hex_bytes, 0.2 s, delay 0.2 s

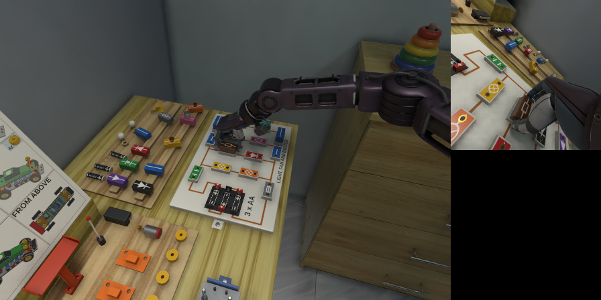R 17 530 559, 0 100 0, -96 0 26, 27, tips 12 12 105, 12 65 105, 5 37 53, -9 36 47, -18 35 42. Base. Camera 568, 1 70 72, 100 -2 0

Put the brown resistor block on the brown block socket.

800804801800800800A608037928087F18728088008008008007F2800800800800800800800
